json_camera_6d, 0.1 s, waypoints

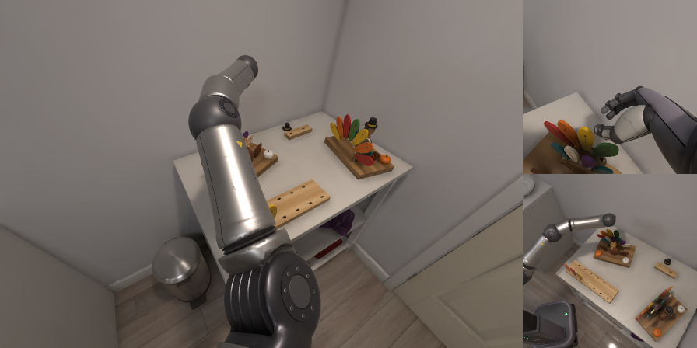R -160 -198 703, -22 80 56, -73 -52 45, 19, tips 12 24 105, 20 55 106, 5 55 105, -8 34 55. Base. Head -78 45. Camera 1455, 0 -71 -71
{"arm": {"position": [-0.160, -0.198, 0.703], "rotation": [-0.651, 0.311, -0.693, -0.728, -0.515, 0.453], "gripper": 0.019, "thumb": [0.012, 0.024, 0.105], "index": [0.020, 0.055, 0.106], "middle": [0.005, 0.055, 0.105], "ring": [-0.008, 0.034, 0.055]}, "base": [0.000, 0.000, 0.000], "head": [-1.357, 0.785]}

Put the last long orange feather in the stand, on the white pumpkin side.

{"arm": {"position": [-0.159, -0.198, 0.704], "rotation": [-0.650, 0.309, -0.694, -0.728, -0.516, 0.452], "gripper": 0.018, "thumb": [0.012, 0.024, 0.105], "index": [0.020, 0.056, 0.106], "middle": [0.005, 0.056, 0.105], "ring": [-0.008, 0.034, 0.055]}, "base": [-0.055, -0.032, 0.067], "head": [-1.348, 0.786]}
